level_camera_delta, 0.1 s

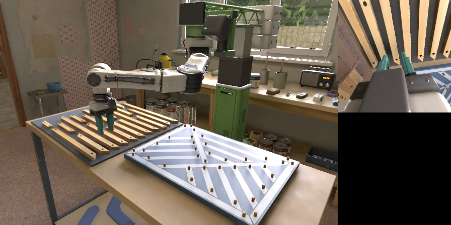R -255 385 846, 0 100 0, 67 0 74, 37. Base. Camera 468, 0 35 94, 100 0 0

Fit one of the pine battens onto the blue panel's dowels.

R478503520500500500500 B500500500
